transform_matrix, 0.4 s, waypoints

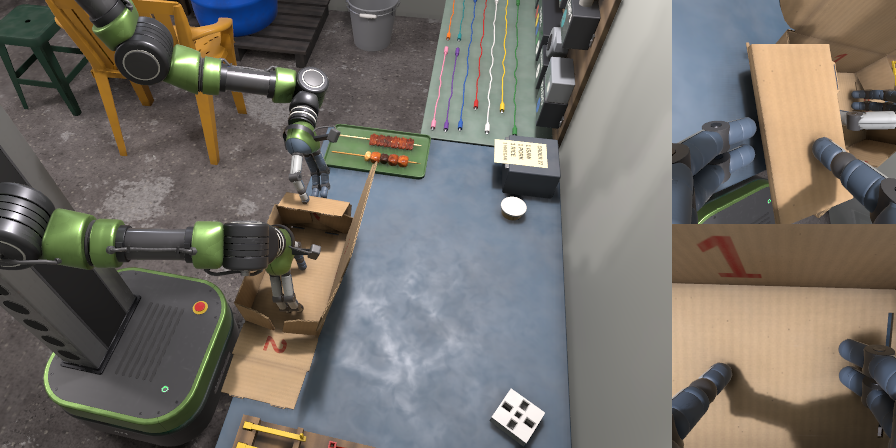R 572 -29 801, 23 0 -97, 9 -100 3, 83, tips 0 -50 146, 12 50 147, -12 50 147. L 558 162 860, 29 -64 -71, -26 -77 58, 43, tips 0 31 145, 12 -30 146, -12 -30 147. Base. Camera 797 -524 1684, -16 59 -79, 97 22 -4
right matrix: 0.969 0.094 0.229 0.572 0.098 -0.995 -0.004 -0.029 0.228 0.027 -0.973 0.801; gripper: 0.083; thumb: 0.000 -0.050 0.146; index: 0.012 0.050 0.147; middle: -0.012 0.050 0.147
left matrix: 0.920 -0.263 0.291 0.558 -0.018 -0.768 -0.640 0.162 0.392 0.584 -0.711 0.860; gripper: 0.043; thumb: 0.000 0.031 0.145; index: 0.012 -0.030 0.146; middle: -0.012 -0.030 0.147
base: 0.000 0.000 0.000

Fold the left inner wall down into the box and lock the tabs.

right matrix: 0.970 0.090 0.226 0.569 0.104 -0.993 -0.049 -0.031 0.220 0.071 -0.973 0.784; gripper: 0.088; thumb: 0.000 -0.056 0.146; index: 0.012 0.051 0.147
left matrix: 0.921 -0.241 0.307 0.561 -0.010 -0.801 -0.598 0.139 0.390 0.548 -0.740 0.854; index: 0.012 -0.030 0.147
